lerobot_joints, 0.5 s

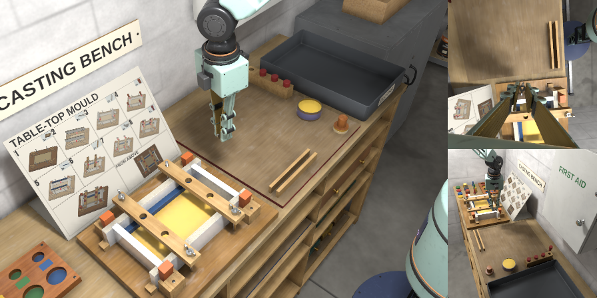R joints -25 29 107 -1 45 -49, 672 299 193, -1 -2 -100, -97 25 0, 16. Torso joints 131. Camera 85 977 996, 47 -54 -70, -76 -65 0
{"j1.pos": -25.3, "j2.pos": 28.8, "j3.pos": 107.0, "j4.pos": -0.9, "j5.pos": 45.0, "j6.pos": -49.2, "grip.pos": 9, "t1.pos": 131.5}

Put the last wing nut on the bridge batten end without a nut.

{"j1.pos": -30.0, "j2.pos": 36.7, "j3.pos": 91.7, "j4.pos": -0.4, "j5.pos": 51.5, "j6.pos": -36.8, "grip.pos": 6, "t1.pos": 131.4}
